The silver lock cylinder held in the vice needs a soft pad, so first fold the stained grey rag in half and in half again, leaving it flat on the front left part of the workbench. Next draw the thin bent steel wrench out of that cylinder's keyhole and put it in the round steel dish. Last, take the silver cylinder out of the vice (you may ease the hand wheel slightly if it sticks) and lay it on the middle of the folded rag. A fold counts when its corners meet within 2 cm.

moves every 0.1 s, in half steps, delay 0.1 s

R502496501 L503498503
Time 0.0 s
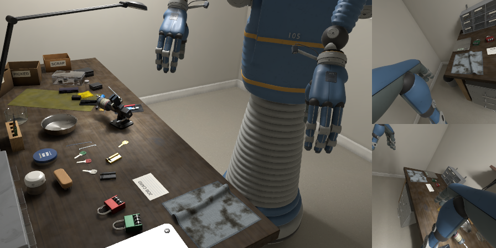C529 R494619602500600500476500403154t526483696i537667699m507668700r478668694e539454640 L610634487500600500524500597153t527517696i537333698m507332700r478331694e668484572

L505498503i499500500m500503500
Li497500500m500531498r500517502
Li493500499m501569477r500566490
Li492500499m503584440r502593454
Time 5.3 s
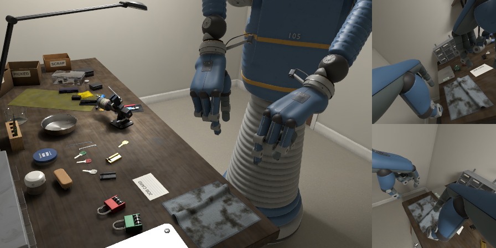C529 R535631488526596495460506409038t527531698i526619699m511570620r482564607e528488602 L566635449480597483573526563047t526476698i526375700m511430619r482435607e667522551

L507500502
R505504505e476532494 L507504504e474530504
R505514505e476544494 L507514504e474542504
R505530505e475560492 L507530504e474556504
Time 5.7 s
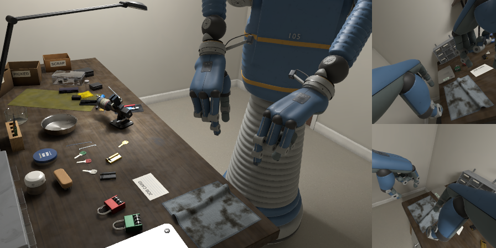C529 R535631488526596495460506409038t527531698i526619699m511570620r482564607e528488602 L566635449480596483573526563047t526476698i526375700m511430619r482435607e667522551

R505548503e477574489 L507548504e478572501
R505562503e484582485 L507562502e479586499
R505564503e484586485 L507566502e481590498
R505564505e485586487 L507564502e484590500
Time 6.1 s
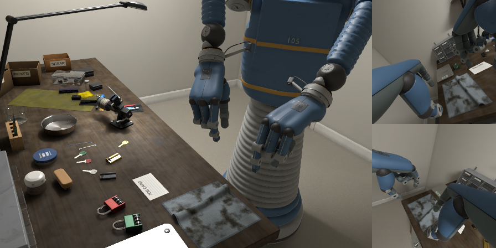C529 R535640488526596495460506409038t527531698i526619699m511570620r482564607e528496601 L566644449480597483573526563047t526476698i526375700m511430619r482435607e666531551

R505558505e481584490 L507558504e482586500
R505558505e477584491 L507556504e482584502
R505554505e476582494 L507554504e480580503
R505554503e475584492 L507554504e480582503
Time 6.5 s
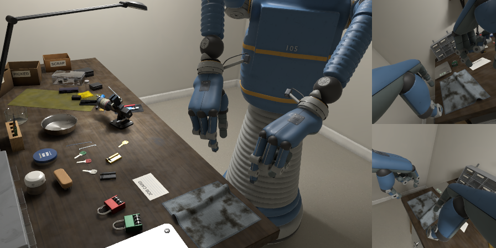C529 R535648488526596495460506409038t527531698i526619699m511570620r482564607e529503601 L566653449480596483573526563047t526476698i526375700m511430619r482435607e666538550

R507556502e476584494 L507556502e480582503
R507556502e476584494 L507556504e480582503
R507556502e476584494 L507556504e480582503
R505556503e476584494 L507556504e480582503
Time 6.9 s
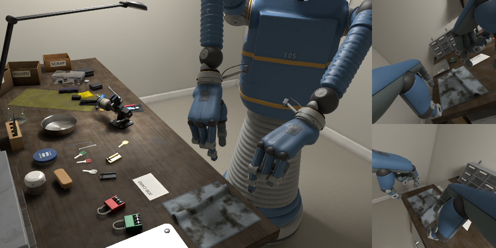C529 R535659488526596495460506409038t527531698i526619699m511570620r482564607e529514601 L566663449480596483573526563047t526476698i526375700m511430619r482435607e666549550

R505556505e474584494 L507556504e480582503
R505556505e476584494 L507556502e480584503
R505556505e476584494 L507558502e480584503
R505552503e474582496 L507554502e478580503
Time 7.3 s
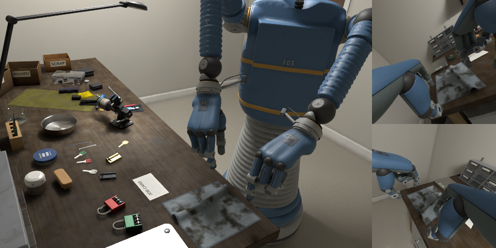C529 R535668488526596495460506409038t527531698i526619699m511570620r482564607e529524601 L566672449480596483573526563047t526476698i526375700m511430619r482435607e666559550

R505544503e467578502 L507544504e477572506
R505528503e467564502 L505528505e479558505
Re469548499 Le479542505
hold
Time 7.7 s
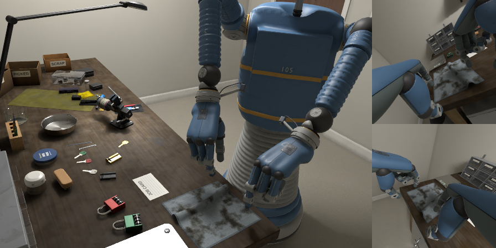C529 R535674488526596495459506409038t527531698i526619699m511570620r482564607e528530602 L566677449480596483573526563047t526476698i526375700m511430619r482435607e666565551

R505498503
hold
hold
L507502502
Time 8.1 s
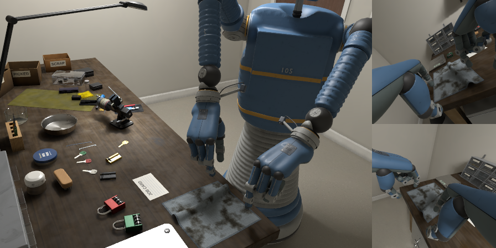C529 R535674488526596495460506409038t527531698i526619699m511570620r482564607e528531602 L566677449480596483573526563047t526476698i526375700m511430619r482435607e666565551

hold
R505508503 L507508502
R506526499 L508526498
R505546495 L509546494
R504562493 L510562489500500498500
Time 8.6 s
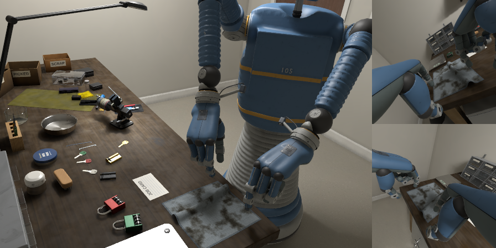C529 R535675488526596495460506409038t527531698i526619699m511570620r482564607e529533600 L567679448480597483573526563047t526476698i526375700m511430619r482435607e666568550

R504560493500500500500 L508556490
R503548497
R504532501 L506510501
R505522503 L507500502
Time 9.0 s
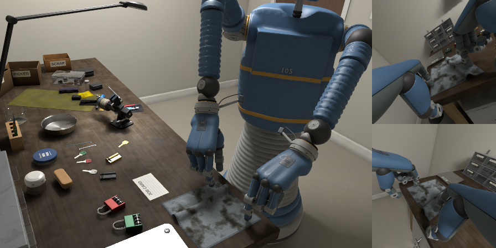C529 R535685486527596495460507409038t527531698i526619699m511570620r482564607e533538595 L567688446481597484573525563047t526476698i526375700m511430619r482435607e665574549

R506518507 L507502504
R506512507i500501501 L507510504
R506510507 L505512503
hold
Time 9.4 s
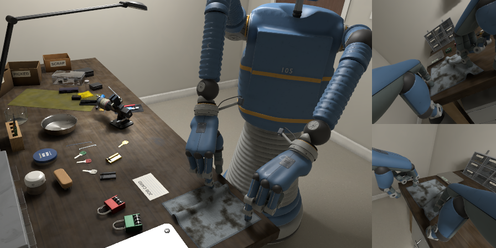C529 R534685485526596493460505409037t527531698i527617699m511570619r482564607e537538593 L567688446481597483573526563047t526476698i526375700m511430619r482435607e665575549

Ri499503501
Ri499504501
Ri499505501
R508510508
Ri498506501
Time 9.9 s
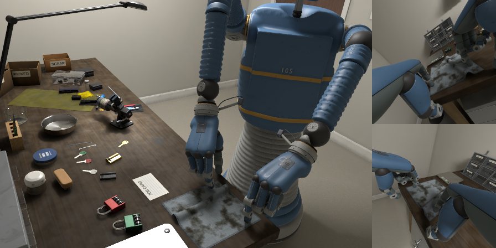C529 R534685485526596494460505409037t526531698i527616700m511570619r482564607e537538593 L567689446481597483573526563048t526476698i526374700m511430619r482435607e665576549

L507500504
R508508508i498507500 L507504504
L507508504
R508506506i498507500
R506506507i498507501 L507506504
hold
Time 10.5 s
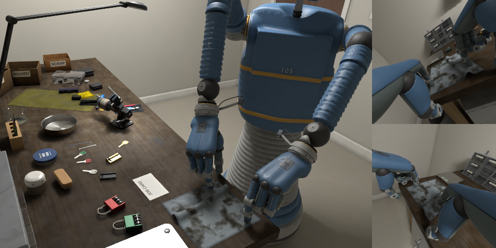C529 R535685486526596494460505409038t526531698i526618699m511570620r482564607e537538593 L567689446480596482573526563048t526476698i526374700m511430619r482435607e665576548

hold
Ri499506500
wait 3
R508506508
R513506509 L512506507
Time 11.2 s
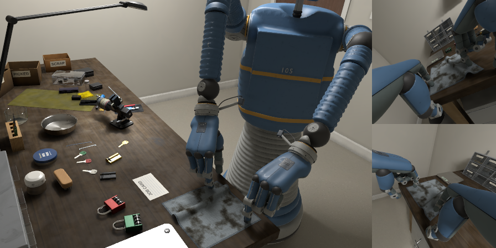C529 R535685486526596494460505409038t527531698i526619700m511570620r482564607e536538593 L567689446480596482573527563048t526476698i526374700m511430619r482435607e666577548

R518506514 L519506510
R525506517 L524506515
R531506519i499503501 L529506516i501501500
R536506522i500500501 L531504517
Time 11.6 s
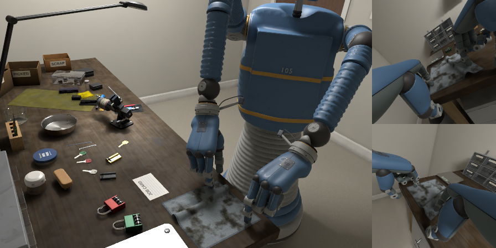C529 R535685487526596494459505409041t527531698i526623700m511570620r482564607e542536593 L568689447480596482573527563049t526476698i526372700m511430619r482435607e669575547

R539508524i500498500 L533506519i501503500
R537508526i501495500 L531506519i500504500
R535508524i501495499 L531506519
R535508526i501494499 L531508519i500504500
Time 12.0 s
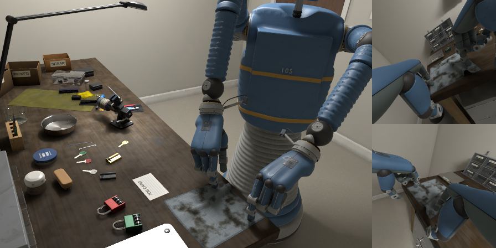C529 R540685489526596493459504409041t527531698i526624700m511570620r482564607e551534591 L571689449480596482573527563049t526476698i527372700m511430619r482435607e676574545

R535508524i500494499 L531508519t501500500
R535508524 L531510519i501504500
R537508524i500496500 L531510519
R534508523 L529510520
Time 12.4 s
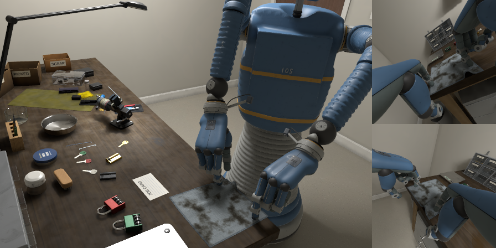C529 R544685491526596493459504409038t527531698i526619699m511570619r482564607e557533591 L575689451480596482573527563048t526476698i527373700m511430619r482435607e683574543

R532508523 L529510518i500505500
R528508520i500497500 L525510517
R523508517 L520510514
R518508514 L515512511
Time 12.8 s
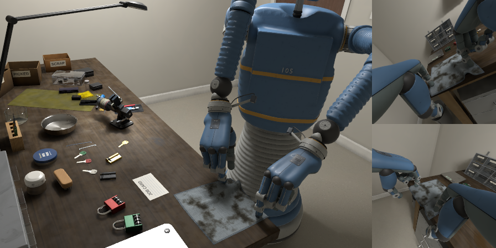C529 R547685493525596493459504409038t527531698i526619700m511570619r482564607e563533591 L578689453480596482573527563048t527476698i526374700m511430619r482435607e688574542

hold
hold
hold
hold
R511498512496500501500e520514489 L506502509500500502500t500496500i500503500
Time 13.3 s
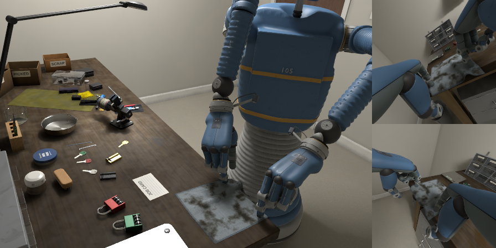C529 R548685494525597493459504409038t527531698i526619700m511570619r482564607e564533591 L578689453480596482573527563048t527476698i526374700m511430619r482435607e689574541

R513490513487500505500e569516489 L506492509496502507500t500494500i500501500
R515486513476500510500e616528484 L506488507491502514500
R516482506468500514500e624540484 L509484502484504520500i501504499
R515488501463500517500i500501500e615554480 L508484498481504525500t500488498i501514498m500500497r500500497
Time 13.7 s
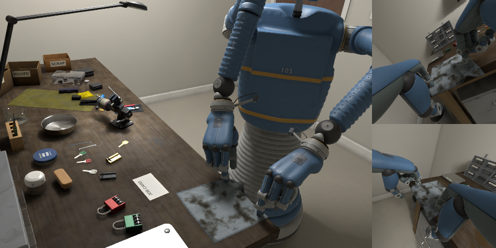C529 R550685495523596486459496409037t527531698i527617700m511570619r482564607e579534590 L578689454476595479572532562042t527471698i526374700m511430619r482435607e700582539

R516498496461500518500e579560477 L509490494478504530500t500499500i500505500m500500501r501500500
R515508494460500520500e538560472 L510496489477504532500t500497500m500500501r500500501
R513512495460500520500i500501500e509558469 L513500487477504532500t500505501i499498501
R513514495460500520500e494560466 L515504486475504533500
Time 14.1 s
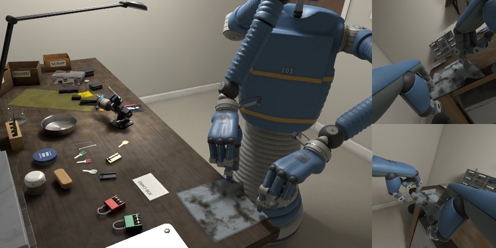C529 R552684493514593466461473412038t527531698i527618700m511570620r482564607e591542588 L577688453463588471569547555035t527466698i527380700m511430619r482435606e717607538

R513516495461500518500e483566463 L515506486477504532500t500503500
R513516495461502516500e470572460 L514510488477504530500
R513518495463500515500e459576459 L513514487477504530500
R513522493461500516500e440584455 L511522487477502530500
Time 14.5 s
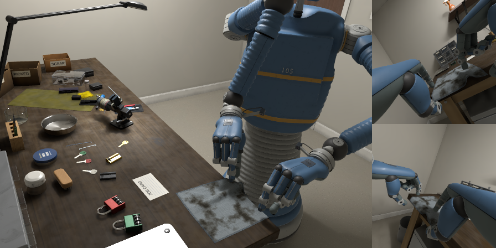C529 R553686490506586449465454418038t526531698i527619700m511570620r482564607e590548584 L578688451451579463563561548038t527469698i526381700m511430619r482435607e724628543

R513526493461500516500e427596454 L507532488478502528500
R504536491464500515500e415602455 L503540485483500523500
R493544489472500511500e408602461 L492540483
R478538485481500507500e400580471 L481530482
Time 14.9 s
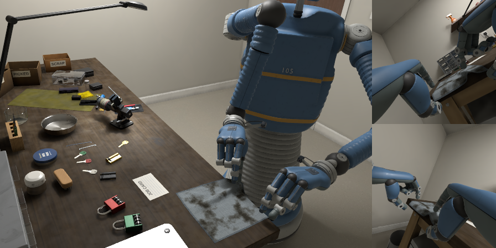C529 R555689488498574433469436430038t527531698i527619700m511570620r482564607e582560578 L578690449440568457555574539038t527469698i526381700m511430619r482435607e722654555

R467526481e395554482 L471516484
R465510482e405528492 L472502486
R470500485e417516498 L475496492
L486494493
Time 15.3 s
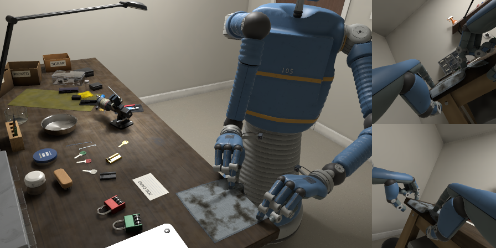C529 R550694484495568427471429436038t527531698i527619700m511570620r482564607e566569575 L574695446438564456552577538038t527469698i526381700m511430619r482435607e712661559

R491496498
hold
hold
hold
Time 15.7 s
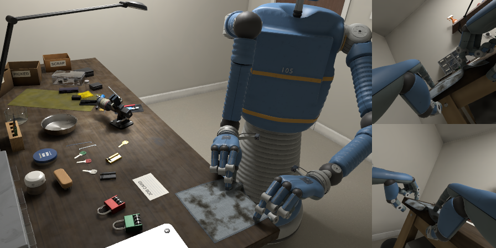C529 R549694483496568427472429435038t527531698i527619700m511570620r482564607e562569575 L572694445438564455552577538038t527469698i526381700m511430619r482435607e711661559

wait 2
L501496504
R500496502 L501494504
R501494504 L503492503
L503492503
hold
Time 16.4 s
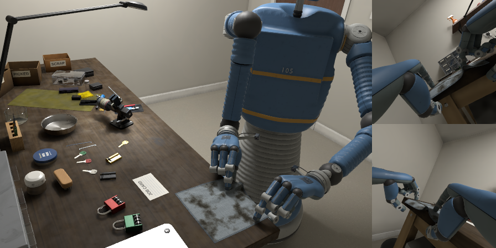C529 R549694484496568427471429435038t527531698i527619700m511570620r482564607e562569575 L573694445438564455552577538038t527469698i526381700m511430619r482435607e711661559

hold
hold
R499492502t500505500i500499500 L499490502t500496500i500502500
R497488503t500508500i500495500 L497484503t500493500i501505500
R497486503 L499482502t500493500
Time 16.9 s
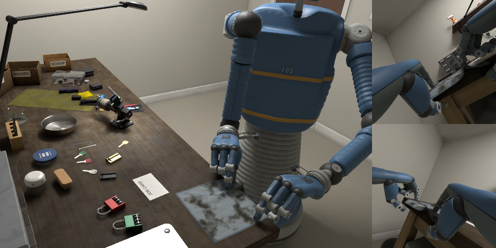C529 R549693484496568427471429435035t527533698i527618700m511570620r482564607e562569575 L573694445438564455552577538035t527467698i527381700m511430619r482435607e711661559

R499488504t500507500i500495500 L501484504t500494500i500505500
R501490506t499501500i500495500 L503486505t500499500i500505500
R504490507i500495500 L503488505i500505500
R504490507i500495500 L504488507i500505500
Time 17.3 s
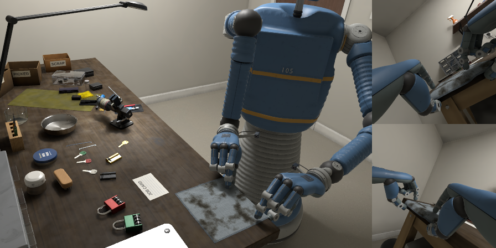C529 R549692484496568427471429435027t526538698i527611700m511570619r482564607e562567575 L573692445438564455552577538027t526463698i528388700m511430619r482435607e713660558

R504490507i500495500 L504490507i500505500
R502490508i500495500 L506490507i500505500
R502490508i500495500 L505490505i501506500
R502490508i500495500 L507490504i501506500
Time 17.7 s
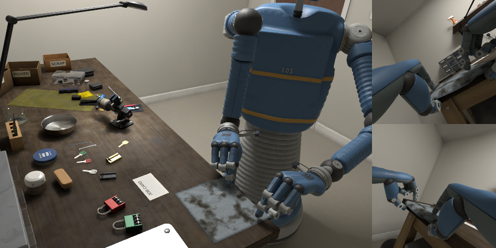C529 R549691485496568427471429435024t526538698i528606700m511570619r482564607e562566576 L573691446438564455552577538025t527463698i528394700m511430619r482435607e714659558

R504492507i501495500 L507490504i501506500
R504492507i501494500 L505490505i500505500
R504492509i500495500 L505488505i500505500
R502490510i500495500 L504488507i500505500
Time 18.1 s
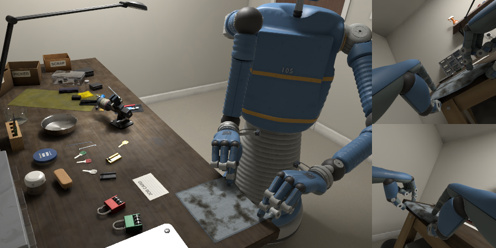C529 R549690486496568427471429435021t526538698i529600700m511570619r482564607e563565576 L574690446438564455552577538022t527463698i529400700m511430619r482435607e715659557

R502490508i500495500 L504488507i501506500
R502490508i501494500 L504490507i501506500
R504490507i501494500 L506490507i501506500
R504490507i501494500 Li500506500
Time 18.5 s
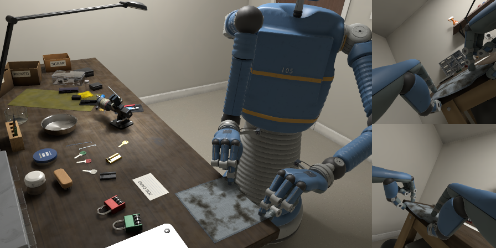C529 R550689487496568427471429435018t526538698i529593700m511570620r482564607e563564576 L575689447438564455552577538018t527463698i530408700m511430619r482435607e717658557

R504490507i500494500 L505490505i500506500
R502490508i500494500 L505490505i501506500
R502492508i501494500 L505490505i501506499
Ri501494499 L505492505t500495500i500503499
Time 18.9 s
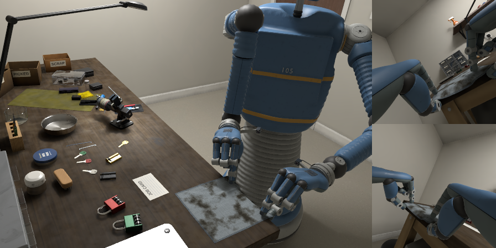C529 R550688488496568427471429435014t526538698i530586701m511570620r482564607e563563576 L576688447438564455552577538014t527463698i531416701m511430619r482435607e718658557

Rt501512498i502491497m500500499r500500499 Lt500487498i501508497m500500498r500500498
Rt500508499i500498499m500500501r500501500 Lt500493500i500502500m500500501r500500499
Rt500508500m500500501r500500501 Lt500493500m500500501r500500501
Rt500504501r500500501 Lt500496501r500500501
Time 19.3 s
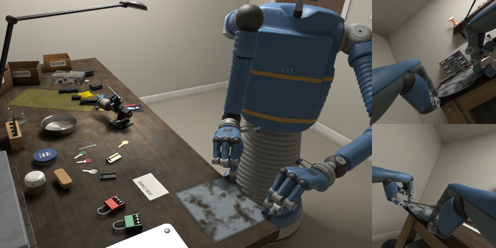C529 R550688488496568427471429435002t526547697i531580699m511570620r482565607e563563576 L576688447438564455552577538003t527454698i531419699m511430620r482435606e719658557

Rt500505501 Lt500494500
Rt500507500 Lt500493500
Rt500508500 Lt500493500
Rt500507500 Lt500494500
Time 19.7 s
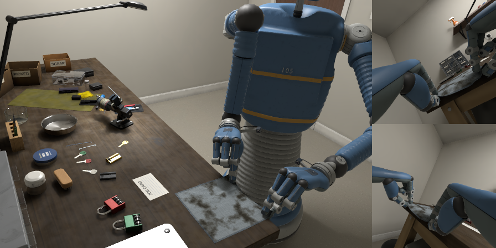C529 R550688488496568427471429435000t527553698i531581699m511570620r482565607e563563576 L576688447438564455552577538000t527446698i531419700m511430620r482435607e719658557

Rt500506500i500503501 Lt499494500
Rt500507500 Lt499493500
Rt500508499 Lt500493499i500499500
Rt500508499 Li500504499
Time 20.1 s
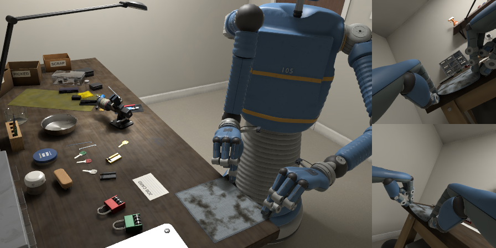C529 R550688488496568427471429435000t526559699i531585701m511570620r482565607e563563576 L576688447438564455552577538000t526441699i530416701m511430620r482435607e719658557

Rt500509499 Lt502483494i503518494m500500496r500500497
Rt501513496i501487496m500500497r500500498 Lt503472489i505529488m500501495r500500495
Rt503525491i504474491m500499495r500500495 Lt504466486i507534485m500501495r500500495
Rt503526490i505473490m500499495 Lt503466487m500500495r500500495
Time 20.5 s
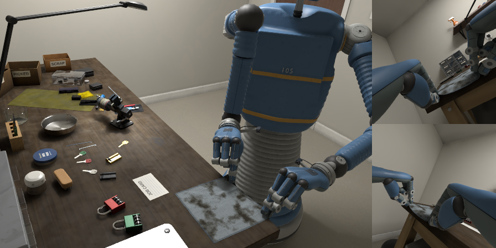C529 R550688488496568427471429435000t526561699i530584701m511570617r482565605e563563576 L576688447438564455552577538000t527440698i533418700m511431615r482435602e719658557

Rt502522493i504479493m500500495r500500495 Li504533485m500500495r500500495
Rt501519494i501484494m500500495r500500495 Lm500500495r500499495
Rt501520494i500483494m500500495r500500495 Lm500500495r500499496
Rt502520493m500500495r500501496 Lm500500495r500499496
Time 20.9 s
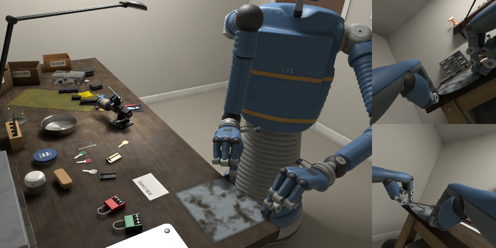C529 R550688488496568427471429435000t525561699i530584701m511569611r482565598e563563576 L576688447438564455552577538000t526440698i532417700m511431608r482434596e719658557

Rt502517495i502485495m500500495r500501496 Lm500500495r500499496
Rt502515495i502488496m500500495r500501496 Lm500499496r500499496
Rt502516495i502487496m500501497r500502497 Lm500499497r500498497
Rt502515496i502487496m500502498 Lm500498498r500498498
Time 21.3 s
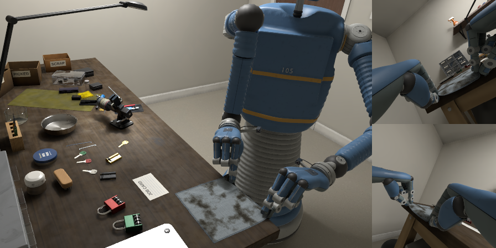C529 R550688488496568427471429435000t525561699i530584701m511570605r482567593e563563576 L576688447438564455552577538000t525440698i532418700m511430603r481433591e719658557

Rt502511497i502491497m500501500r500501500 Lm500498498
Rt502510497i501492498m500500503r500499503
Rt502513496i501491497m500499504
Rt502514496i501490497
